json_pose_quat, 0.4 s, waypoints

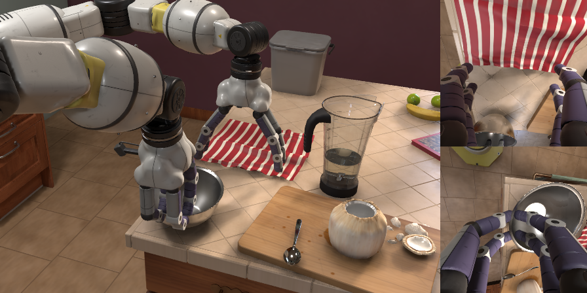R 642 26 77, 5 20 -98, 26 94 21, 0, tips 30 -10 231, 29 14 232, -29 15 233, -29 -8 231. L 815 345 59, -2 -7 -100, 96 -27 0, 202, tips 30 117 235, 29 -117 235, -29 -117 235, -29 117 235. Camera 722 -990 816, 2 88 -48, 100 -1 2
{"right": {"position": [0.642, 0.026, 0.077], "rotation": [0.013, 0.132, 0.986, 0.103], "gripper": 0.000, "thumb": [0.030, -0.010, 0.231], "index": [0.029, 0.014, 0.232], "middle": [-0.029, 0.015, 0.233], "ring": [-0.029, -0.008, 0.231]}, "left": {"position": [0.815, 0.345, 0.059], "rotation": [0.021, 0.796, 0.604, -0.031], "gripper": 0.202, "thumb": [0.030, 0.117, 0.235], "index": [0.029, -0.117, 0.235], "middle": [-0.029, -0.117, 0.235], "ring": [-0.029, 0.117, 0.235]}}

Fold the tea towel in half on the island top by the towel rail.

{"right": {"rotation": [0.014, 0.132, 0.986, 0.104], "thumb": [0.028, 0.009, 0.222], "index": [0.031, -0.022, 0.212], "middle": [-0.027, -0.020, 0.214], "ring": [-0.027, 0.025, 0.212]}, "left": {"position": [0.818, 0.349, 0.077], "rotation": [-0.001, 0.766, 0.642, -0.004], "thumb": [0.030, 0.116, 0.235], "ring": [-0.029, 0.116, 0.235]}}
